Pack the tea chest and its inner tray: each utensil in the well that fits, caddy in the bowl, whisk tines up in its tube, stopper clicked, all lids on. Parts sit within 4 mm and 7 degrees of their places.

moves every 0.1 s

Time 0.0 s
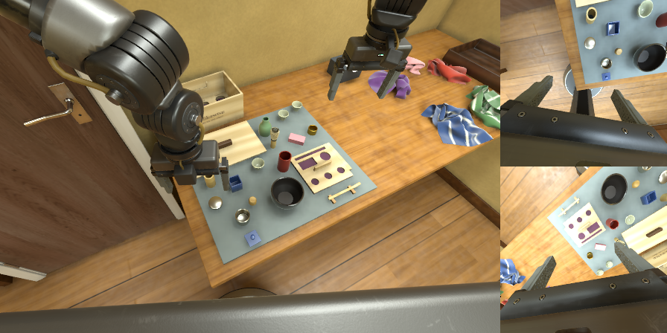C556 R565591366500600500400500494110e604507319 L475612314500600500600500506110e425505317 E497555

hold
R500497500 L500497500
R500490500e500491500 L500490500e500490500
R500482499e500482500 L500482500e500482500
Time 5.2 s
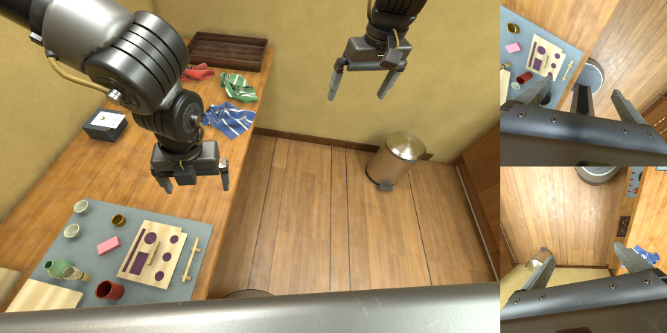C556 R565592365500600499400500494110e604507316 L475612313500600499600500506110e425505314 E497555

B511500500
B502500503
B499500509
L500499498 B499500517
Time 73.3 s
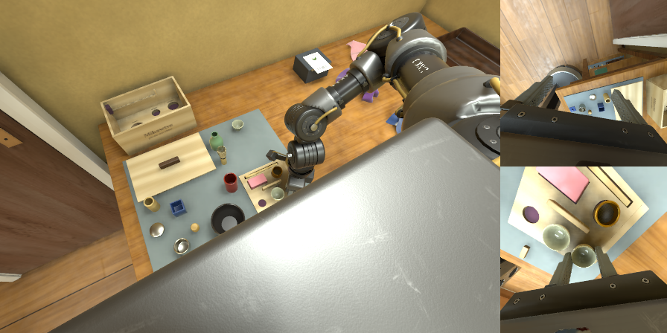C562 R537678326500600499523500597043e579578361 L378610267500600500504500600110e355519215 E470562

hold
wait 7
R500500500500500500515
hold
hold
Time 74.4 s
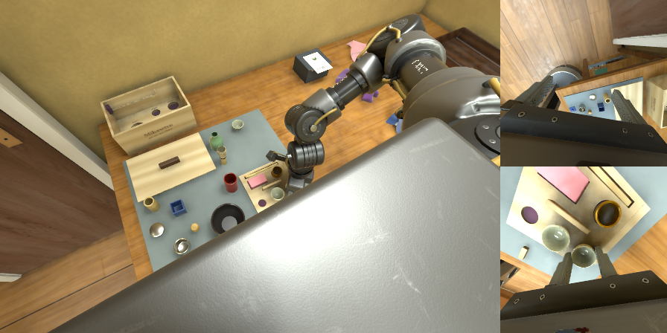C562 R537679326500600500523500597047e579579361 L378610267500600500504500600110e355519215 E470562

hold
hold
hold
R500495500
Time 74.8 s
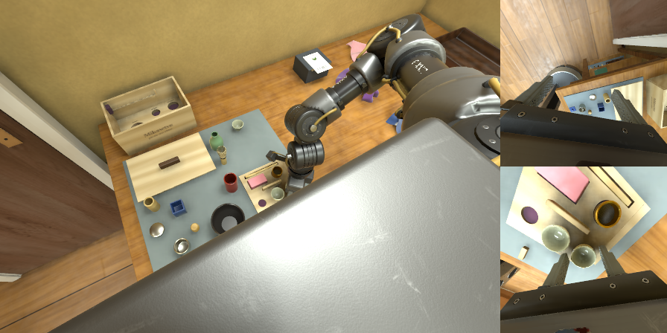C562 R537679326500600500523500597058e579579361 L378610267500600500504500600110e355519215 E470562

R500487500
R497483504
R492484512
R483488524
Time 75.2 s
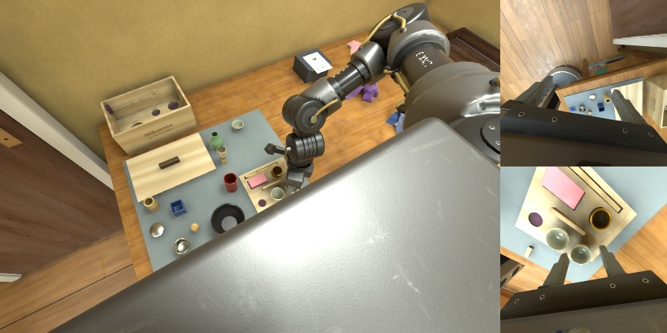C562 R534672329500600500523500597058e578574362 L378610267500600500504500600110e355519215 E470562

R475491535
R470495542
R468497545
R468497546e477489506
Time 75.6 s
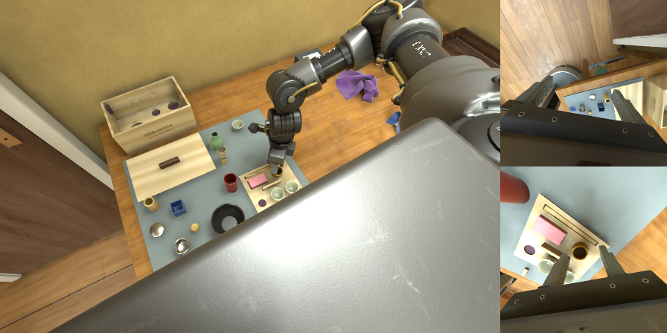C562 R524671344500600499523501597058e572570365 L378610267500600500504500600110e355519215 E470562

R468497546e476489506
R468498546e473494504
R468498546e471496503
R468498546e468495502
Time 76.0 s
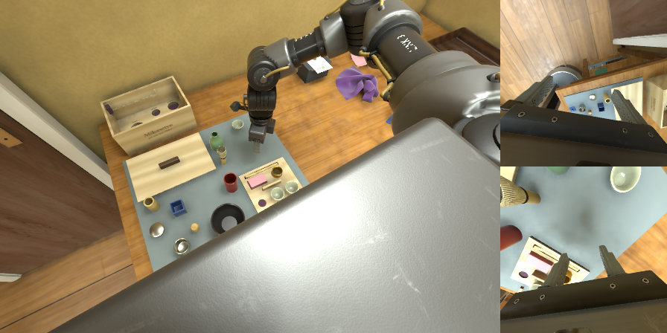C562 R510670364500600499523501597058e561566367 L378610267500600500504500600110e355519215 E470562

R468498546
R469498544
R472498539
R477499534
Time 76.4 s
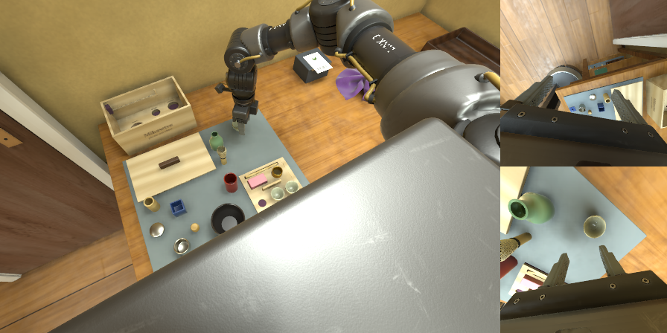C562 R497669381500600499523501597058e546566366 L378610267500600500504500600110e355519215 E470562

R481500529
R486503521
R492508512
R496511506
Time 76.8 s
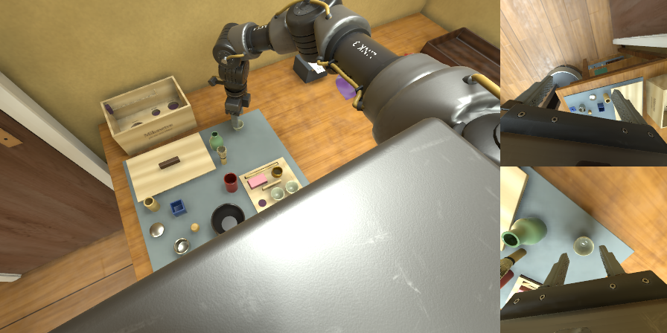C562 R491671391500600499523501597058e535568364 L378610267500600500504500600110e355519215 E470562

R499510502
R500507501
hold
hold
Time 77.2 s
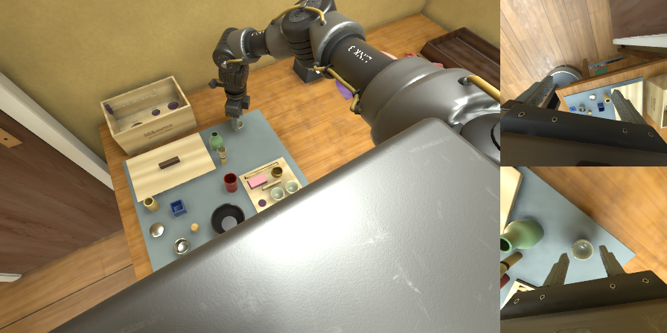C562 R490673391500600499523501597058e533570363 L378610267500600500504500600110e355519215 E470562

hold
R500508499
R499515498
R499517498
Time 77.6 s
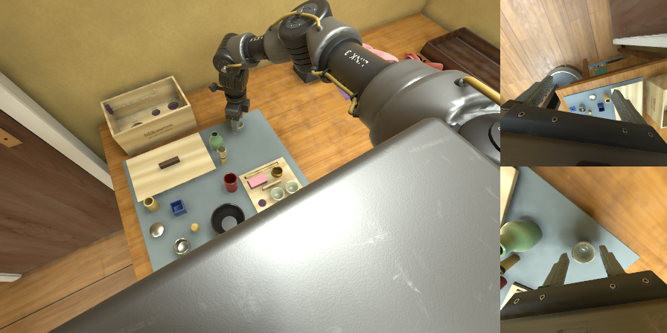C562 R490677391500600499523501597058e532573362 L378610267500600500504500600110e355519215 E470562

R500512500
R500507500
hold
hold
hold
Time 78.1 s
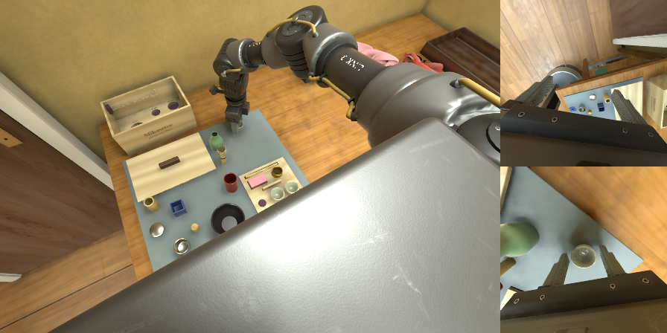C562 R490680391500600500523500597058e531575361 L378610267500600500504500600110e355519215 E470562

R500500500500500500460
R500500500500499500460
R500500500500499500460
R500499500500500500460
R500499500501500500460
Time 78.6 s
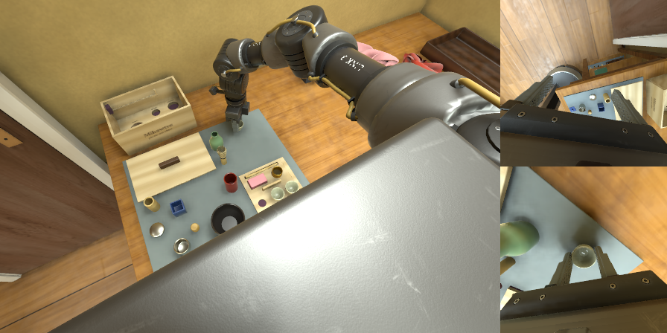C562 R490680391500600500522500597042e531575361 L378610267500600500504500600110e355519215 E470562

R500499500501500500490
R501496499500500500490
R501490498500500500490
R502488490
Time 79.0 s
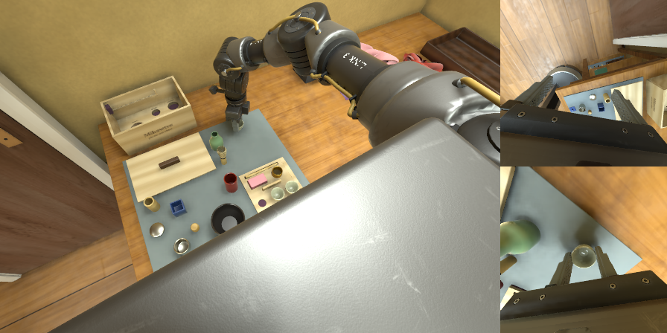C562 R490679391500600500522500597042e532573362 L378610267500600500504500600110e355519215 E470562

R503491475
R506493460
R508492450
R510492445
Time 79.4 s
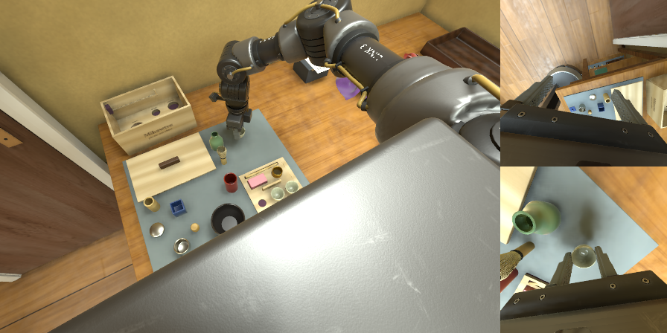C562 R493674376500600501522499597042e542570364 L378610267500600500504500600110e355519215 E470562

R511493442
R512494442
R513493442e509500501
R515493443
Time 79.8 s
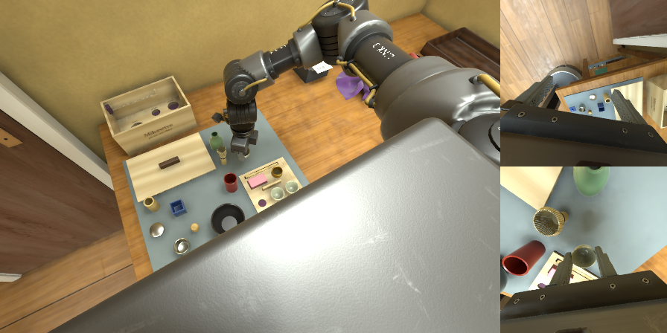C562 R497672355500600501522499597042e548571365 L378610267500600500504500600110e355519215 E470562

R517494444
R518495445499500500500
R519496447
R519498452
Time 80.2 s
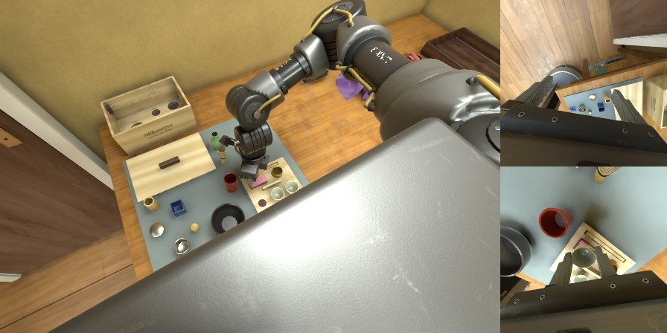C562 R504669332499600501522500597042e548574365 L378610267500600500504500600110e355519215 E470562

R518501458
R515504467e487511495
R512508476
R508511486
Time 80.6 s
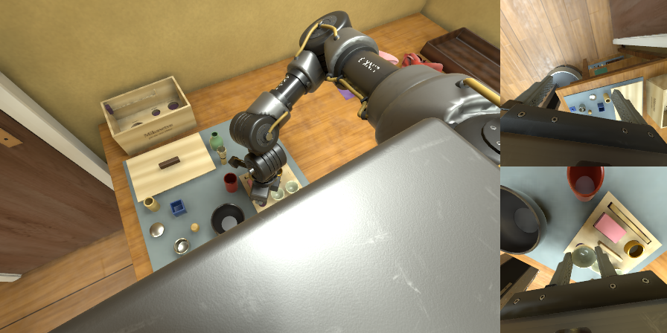C562 R512670315500600500522500597042e543579362 L378610267500600500504500600110e355519215 E470562

R504512494
R501510499
R500507500
R500505500
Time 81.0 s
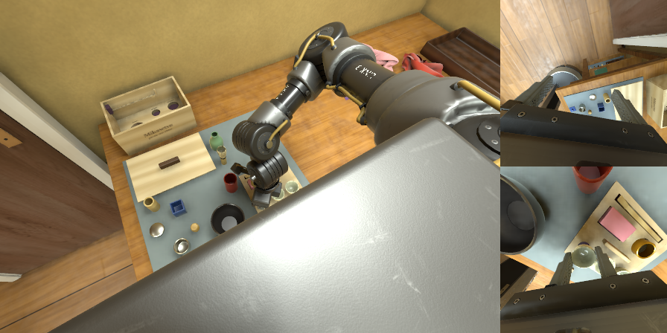C562 R512675314500600500522500597042e544583361 L378610267500600500504500600110e355519215 E470562

R500503500
hold
R500500500
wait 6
R500501500
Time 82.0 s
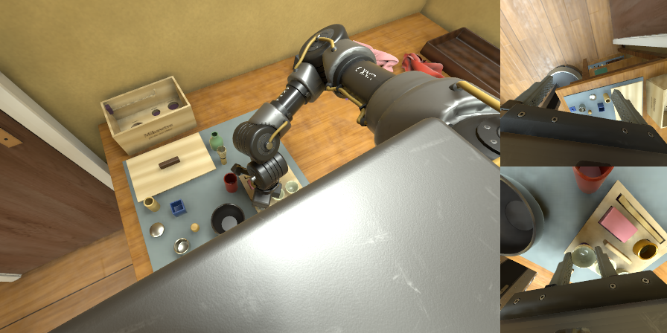C562 R513676314500600500522500597042e544584361 L378610267500600500504500600110e355519215 E470562

R501503500
R501504500
R500505500
R500505500
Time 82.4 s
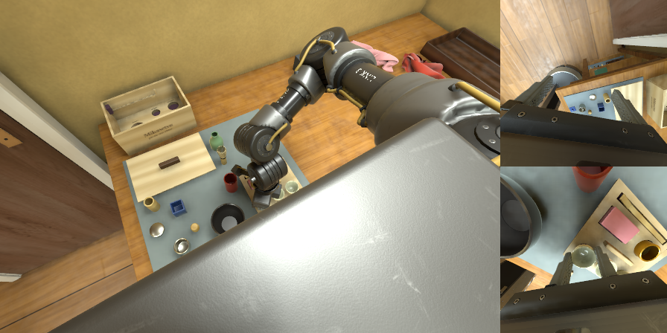C562 R513677314500600500522500597042e545585361 L378610267500600500504500600110e355519215 E470562

R500506499
R500505500
hold
hold
hold
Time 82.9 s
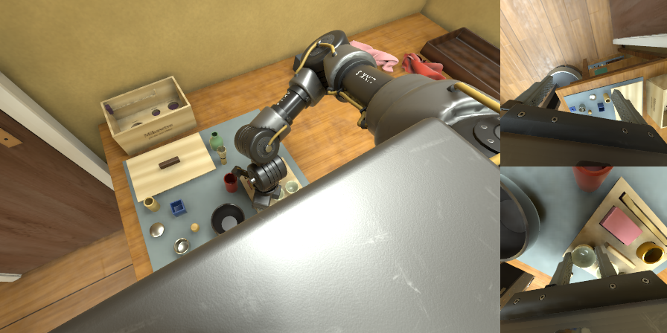C562 R513679314500600500522500597042e546586360 L378610267500600500504500600110e355519215 E470562

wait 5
R500500499500500500510
R500500499500500500508
hold
hold
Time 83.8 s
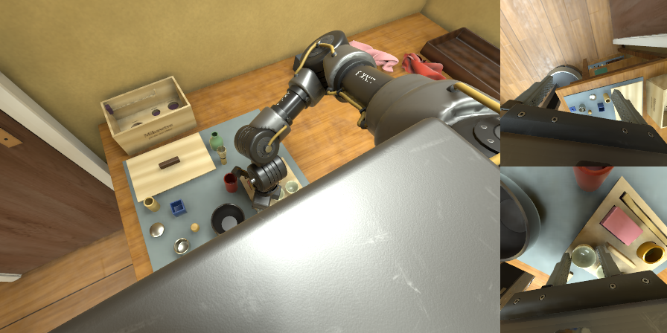C562 R513679314500600500522500597050e546586360 L378610267500600500504500600110e355519215 E470562

R500496500
R500488500
R498480499500502500500
R493476495500507500500
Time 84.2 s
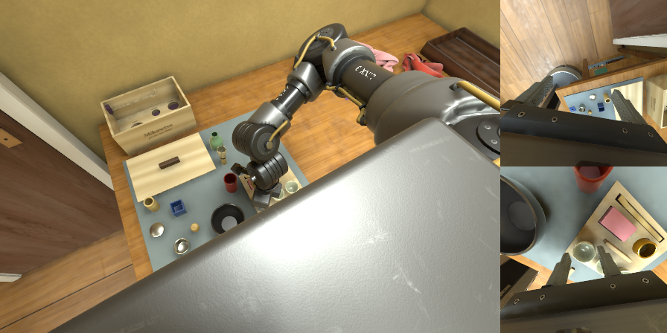C562 R512675313500600500523500597050e544583361 L378610267500600500504500600110e355519215 E470562

R488477492500512500500e469477502
R484481490500515499500e462476500
R482485489500517499500e463482496
R481488488500519500500e466487494
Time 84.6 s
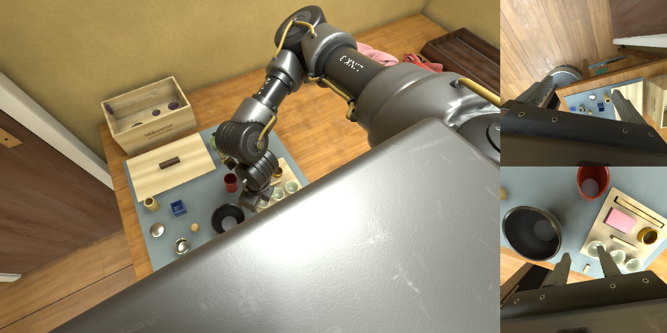C562 R505666309500600500546500589050e531575361 L378610267500600500504500600110e355519215 E470562

R481489487500519500500e464484492
R481491487500519500500e464483490
R479492487500519500500e468487489
R478494485499518500500
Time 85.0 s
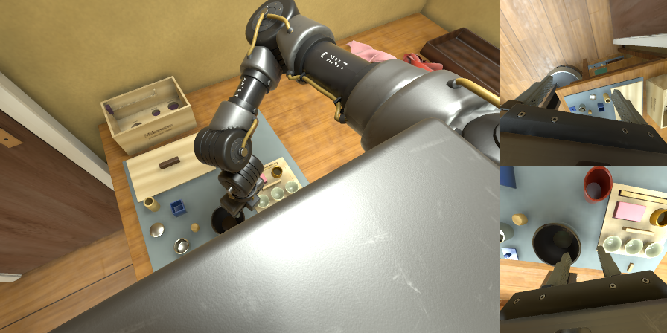C562 R497662303500600500568500573050e516569357 L378610267500600500504500600110e355519215 E470562

R477495485500515500500
R477496485500509500500
R480499486
R486505491
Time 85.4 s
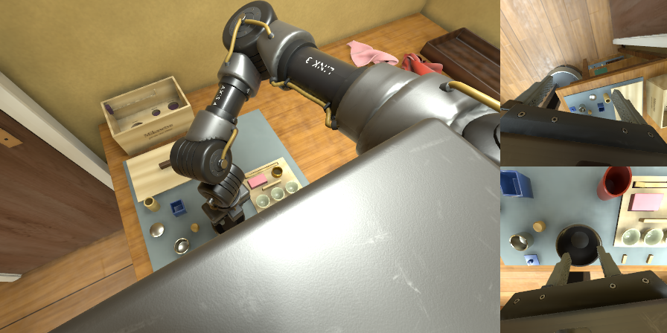C562 R488661297500600500576500565050e506568351 L378610267500600500504500600110e355519215 E470562

R493510495500500500500
R498510499
R500507500
hold
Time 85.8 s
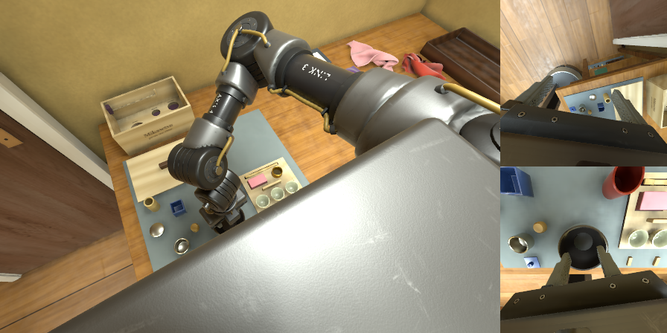C562 R487665297500600500576500565050e505572349 L378610267500600500504500600110e355519215 E470562

R500501500
hold
hold
R501500500500500500540
R501500500500500500540
